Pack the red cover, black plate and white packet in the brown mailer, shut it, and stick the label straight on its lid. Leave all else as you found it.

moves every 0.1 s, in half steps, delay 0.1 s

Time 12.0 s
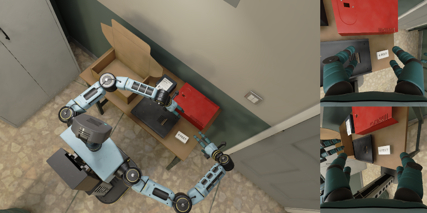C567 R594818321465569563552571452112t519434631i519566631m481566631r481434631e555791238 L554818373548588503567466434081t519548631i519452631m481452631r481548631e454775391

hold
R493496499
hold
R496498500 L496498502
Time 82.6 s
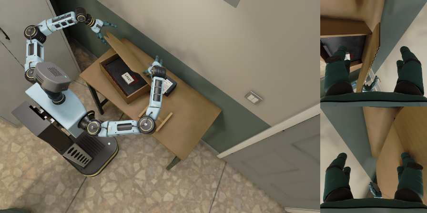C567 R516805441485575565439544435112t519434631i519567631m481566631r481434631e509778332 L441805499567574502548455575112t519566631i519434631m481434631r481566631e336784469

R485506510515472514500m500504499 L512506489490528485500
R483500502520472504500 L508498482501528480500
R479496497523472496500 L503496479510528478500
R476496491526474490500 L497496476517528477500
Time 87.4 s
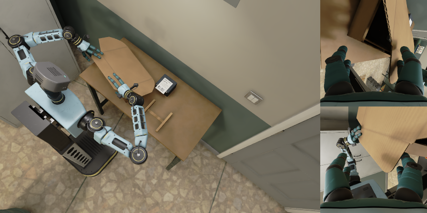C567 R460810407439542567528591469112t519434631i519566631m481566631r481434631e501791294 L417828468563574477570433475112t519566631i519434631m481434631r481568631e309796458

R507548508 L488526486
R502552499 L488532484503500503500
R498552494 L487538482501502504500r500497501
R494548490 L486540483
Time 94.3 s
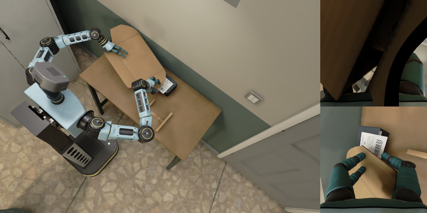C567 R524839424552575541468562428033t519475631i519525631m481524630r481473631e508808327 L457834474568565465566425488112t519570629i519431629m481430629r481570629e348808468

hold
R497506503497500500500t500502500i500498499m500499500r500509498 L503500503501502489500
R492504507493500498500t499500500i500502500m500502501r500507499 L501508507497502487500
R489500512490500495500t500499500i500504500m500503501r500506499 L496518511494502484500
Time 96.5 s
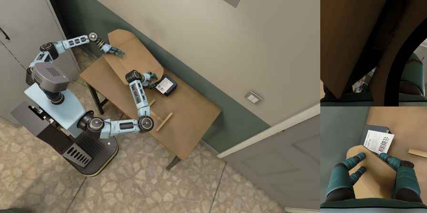C567 R520835430562573529477553418029t519475631i519520630m481520630r481473631e507807342 L452847479575549456555417502112t519570629i519431630m481430629r481570629e345818465

Rt500496500i500506500m500505500r500497500 L484496506
Rt500494500i500508500m500508500r500495500 L481494506i500532506
Rt500492500i500508501m500510501r500493500 L475492508i500528505
Rt500493500i500506501m500510501r500494500 L472492511i500522503
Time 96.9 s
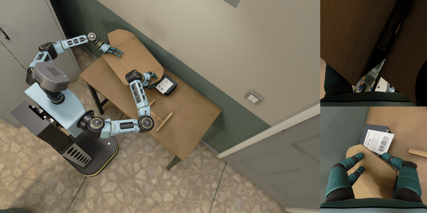C567 R519836431561573529476552418041t519470631i519527630m481527630r481469631e507807342 L449847480576547456554416502111t519570629i519442633m481430629r481570629e343819464

Rt500497500i500504501m500505501r500495500 L468492515i500515502
L465494517i500508501
Rt500501500i500502500 L462494520i500499500
Ri500498500m500498500r500501501 L459496520i500492499
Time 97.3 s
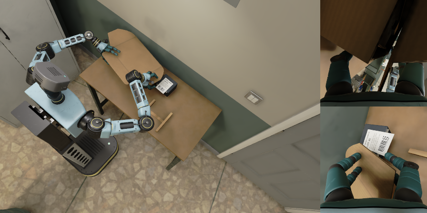C567 R520836430561574529476552418050t519466631i519532631m481534631r481462630e507807342 L444846482577546456552415502098t519570629i519456636m481430629r481570629e339818464

Rt500505500i500492499m500493499r500508500 L455494521i500480496
Rt500506500i500490499m500491499r500511500 L450492525i500479494
Rm500492499r500511499 L444490533i500483495
Rt500505499i500494499m500494499r500510499 L441490538i500490496
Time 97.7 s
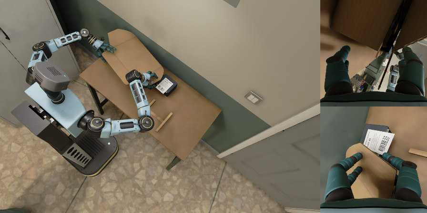C567 R519836431561573529476552418040t519469631i519525630m481527630r481465631e507807342 L436845487577546456552414501112t519570629i519437632m481430629r481570629e334817464

Rt500503499i500499499m500499500r500507499 L438488541
R500498494t500501500i500502500m500503501r500505500 L438486541
R501486489i500504501m500504501r500504500 L442472543
R503470482t500499500i500504501m500504501r500503500 L446458544
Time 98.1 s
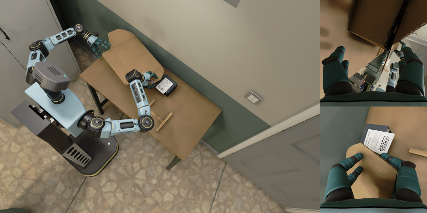C567 R519836431561573529476552418038t519470631i519523630m481526630r481465631e507807342 L426843494577546456552414501112t519570629i519431629m481430629r481570629e330815463

R505458475t500499500i500504501r500503500 L453438546
R505452472m500502500r500503500 L460430543
R508448469t500498500i500507500m500505500 L475446527
R510446465i500506500m500504500r500503500
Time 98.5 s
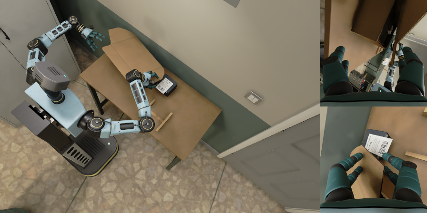C567 R520829427561574529476552418042t519469631i519527631m481529631r481465631e508805340 L418834502577546456552414501112t519570629i519430629m481430629r481570629e329811465

R514442461r500503500
R514442458r500501500 L500498497
R517444453
R521448445
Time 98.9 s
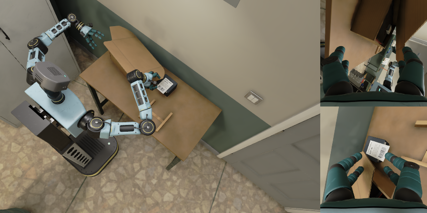C567 R522819421561574529476552418049t519468631i519532631m481532631r481467631e509801335 L417832503577546456552414501112t519570629i519430629m481430629r481570629e329810465

R526456432
R529462424
R533466419
R531470423
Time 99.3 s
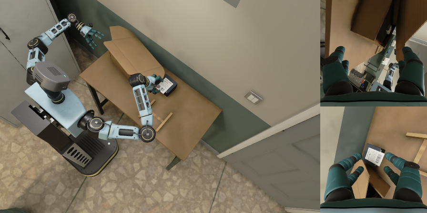C567 R527812410561574529476552418049t519467631i519532631m481532631r481467631e510798325 L417832503577546456552414501112t519570629i519430629m481430629r481570629e329810465

R519480446
R509490474
hold
hold
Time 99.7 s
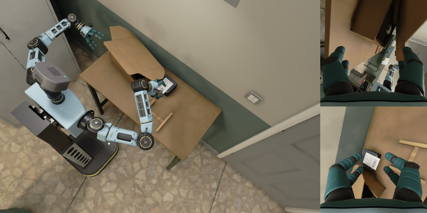C567 R530808401561574529476552418049t519467631i519533631m481533631r481467631e509795315 L417832503577546456552414501112t519570629i519430629m481430629r481570629e329810465

R499500498
R494508500501494502500 L504506502502500499500t500493502i500506502m500507502r500492502
R482538510512470511500 L527532513508496493500t500487502i500511502m500512502r500488502
R467570523524446522500 L551560525515492487500t500489502
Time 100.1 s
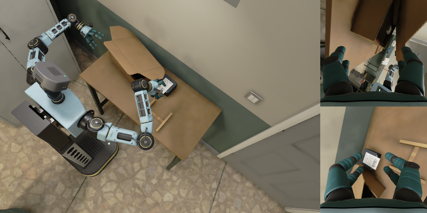C567 R530809402560574530477552418049t519467631i519533631m481532631r481467631e509795315 L417832504577546456551414501112t519566630i519433630m481433630r481567630e330810465

R457594532533428529500 L560572530518490484500t500487501i500514501m500513501r500486501
R451598535536422532500 L555566527517492486500t500488500i500512500m500512500r500487500
R451596535537420534500 L538548520512492490500t500489500i500512500m500511500r500488500
R454592535536422532500 L527534513509494492500t500490500i500511500m500511500r500489500
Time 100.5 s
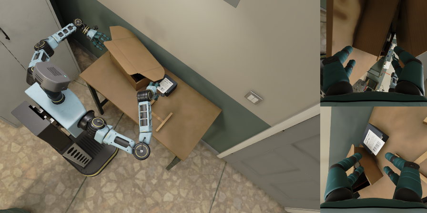C567 R522825408529574561501564423049t519467631i519533631m481533631r481467631e504794300 L427844509583543464544410495086t519550632i519448631m481448631r481551631e337815465

R459590535536426532500 L519526510506496495500t500489500i500512500m500511500r500488500
R464590534535432528500 L516522510506496495500t500489500i500512500m500511500r500488500
R465590536535434528500 L518522508505496496500t500491500i500511500m500511500r500490500
R465588536534434526500 L518520508506496495500t500496499m500507499r500493499
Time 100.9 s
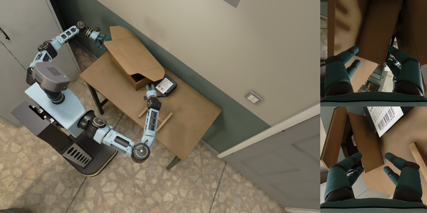C567 R514841415485561578518579441049t519467631i519533631m481533631r481467631e502796298 L431848511585541467541409493059t519537632i519461631m481461631r481538631e342818465

R462586538532434528500e513596592 L518520508t500487497i500521496m500521496r500479496
R462578536531440523500 L515520508506498495500t500495499i500507499m500506499r500493499
R471552525523458517500 L515520508506498495500t500501500i500498500m500498500r500502500
L515520508506496495500t500506501
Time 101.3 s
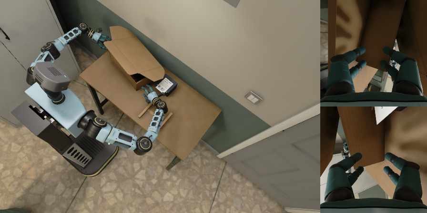C567 R507855421447541574522591465049t519467631i519533631m481533631r481467631e505811311 L434852513587539470538408491037t519528630i519475630m481474630r481525629e346819465

L517518507503496495500t500504501r500507501
L515516505505496496500
L510512502
L504506502
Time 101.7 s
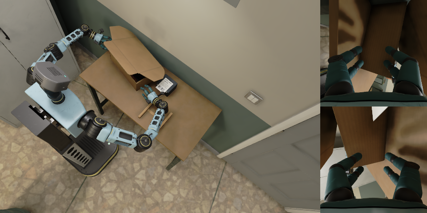C567 R506857422442538572522593469049t519467631i519533631m481533631r481467631e504816316 L437856514589537472536407489049t519533631i519468631m481467631r481533631e351820464

hold
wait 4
L497498497
L497496497
hold
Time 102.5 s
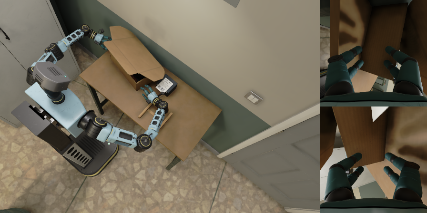C567 R506857422442538572522592469049t519467631i519533631m481533631r481467631e504816316 L438856515589538473536407488049t519533631i519467631m481467631r481533631e352820464

hold
hold
R492496509 L502498490
R486496520502500499500 L506498482499498498500
